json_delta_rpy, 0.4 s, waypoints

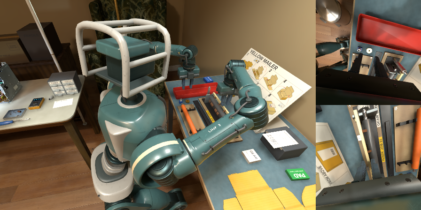R 509 29 105, 0 0 -100, -98 21 0, 16. L 399 234 112, 1 0 -100, 98 -20 1, 33. Base. Camera -46 -460 679, 26 71 -66, 93 -37 -3

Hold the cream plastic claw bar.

{"right": {"position": {"x": 0.4, "y": -0.5, "z": -18.4}, "rotation": {"roll": -0.1, "pitch": -0.1, "yaw": 0.1}}, "left": {"position": {"x": -0.1, "y": 0.1, "z": 0.1}}}
